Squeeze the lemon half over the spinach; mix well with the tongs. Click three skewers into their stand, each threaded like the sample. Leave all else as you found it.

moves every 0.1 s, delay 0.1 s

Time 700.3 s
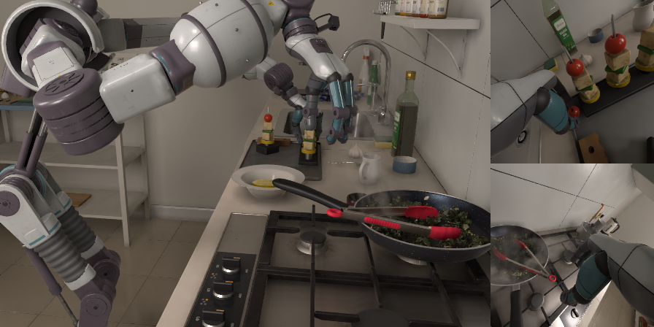C519 R538556461496600498539500408076t521510653i530606655m505606655e432544443 L561617664499600493401500515012t521465653i523421655m509446581e451524740

hold
Lm500498498
hold
hold
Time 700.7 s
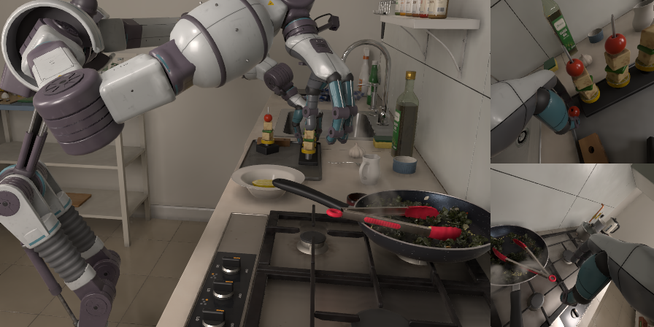C519 R538556461496600498539500408076t521510653i530606655m505606655e432544443 L561617664499600493401500515013t521465653i523421655m509444579e451524740

hold
L500499500
L500491500
L500480500e497488502
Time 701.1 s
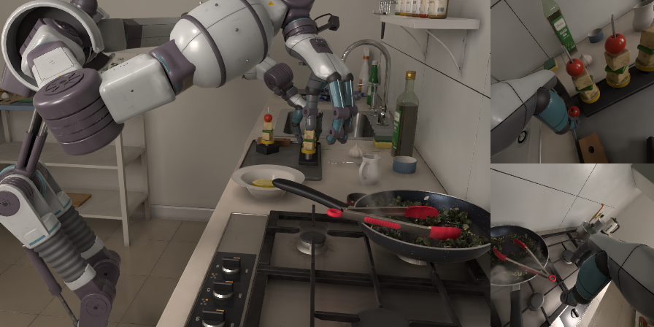C519 R538556461496600498539500408076t521510653i530606655m505606655e432544443 L561617664499600493401500515013t521465653i523421655m509444578e451523741

L500464500e495479503
L500451500e493474504
L500445500e492473504
L500443499e493475503
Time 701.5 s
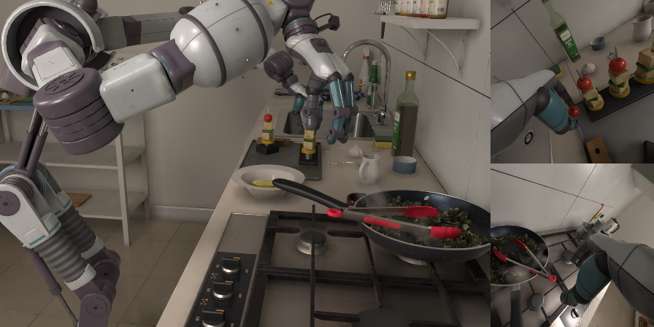C519 R539556461496600498539500408076t521510653i530606655m505606655e432543443 L561603664499600493401500515013t521465653i523421655m509444578e449517742

L500444498e494475501
L499449495e496477499
L499459482500501500500e503482493
L496477467500503501500e510487487
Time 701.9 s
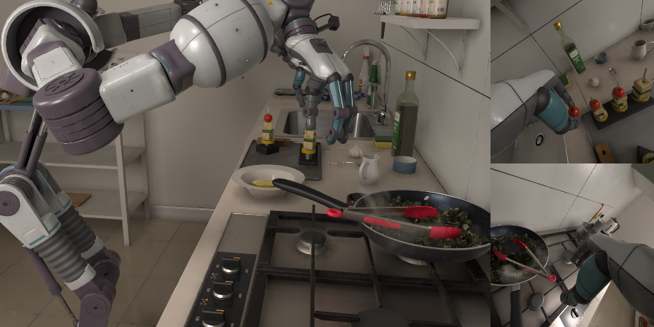C519 R539555461497600498539500408076t521510653i530606655m505606655e432544443 L561580663499600493401500515013t521465653i523421655m509444578e446506742

L495489453500503500500e517488480
L495496445500503500500
L493502443501504501500
L493499443500504500500e523494471
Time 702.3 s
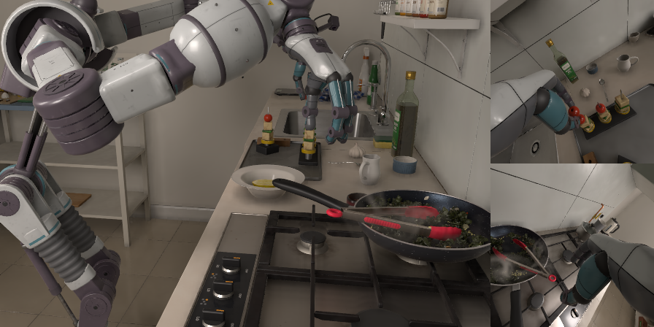C519 R538556461496600498539500408076t521510653i530606655m505606655e432544443 L558574642498600493402500519013t521465653i523421655m509444578e455501732

L493500444500503500500e522493470
L493500447500503500500e521495470
L495501459500503500500e516499477
L497500473e510499485
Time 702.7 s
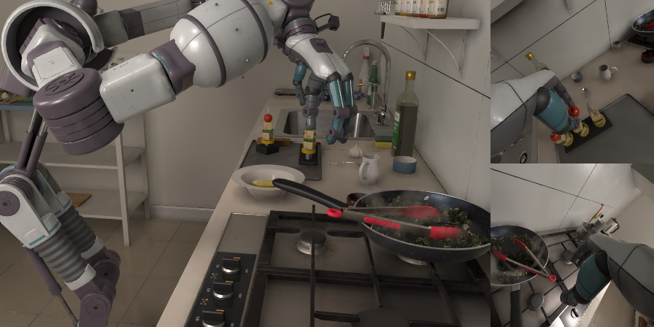C519 R538556461496600498539500408076t521510653i530606655m505606655e432544443 L556574622498600494403499523013t521465653i523421655m509444578e462499722

L499501488e504500494
L499500497
hold
hold
